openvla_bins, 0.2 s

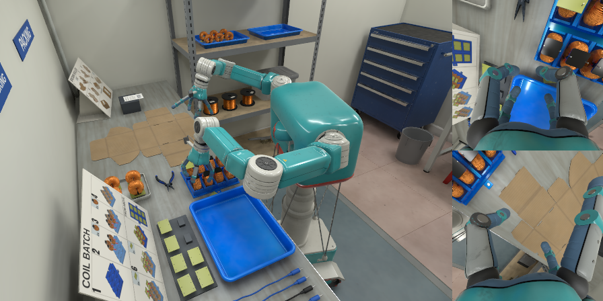R -155 -175 1276, -32 85 42, -42 -53 74, 75, tips 0 -44 123, 96 0 108, 0 44 123, -96 0 108. L -119 95 1041, -25 82 52, 6 -52 85, 40, tips 0 27 123, 26 0 123, 0 -26 123, -55 0 124. Base. Camera 1604, -2 -81 -58

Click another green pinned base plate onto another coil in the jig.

128 128 128 128 128 128 153 128 128 128 128 128 128 128 128 128 128 128 128 123 135 122 127 85 136 80 128 128 128 128 128 128 128 128 128 125 128 127 128 128 128
